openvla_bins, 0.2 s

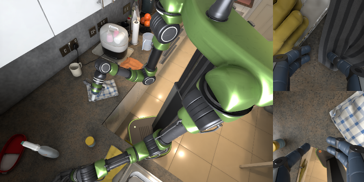R -267 39 900, -28 55 78, 20 -76 61, 35, tips 0 -26 145, 12 25 147, -12 25 147. L -316 501 809, -12 55 83, -99 -2 -13, 35, tips 0 27 145, 12 -25 147, -12 -25 146. Base. Camera 1903, 9 -54 -84

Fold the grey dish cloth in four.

128 128 128 128 128 128 70 128 128 128 128 128 128 128 128 128 128 129 129 128 128 128 71 128 128 128 128 128 128 128 128 128 128 128 128
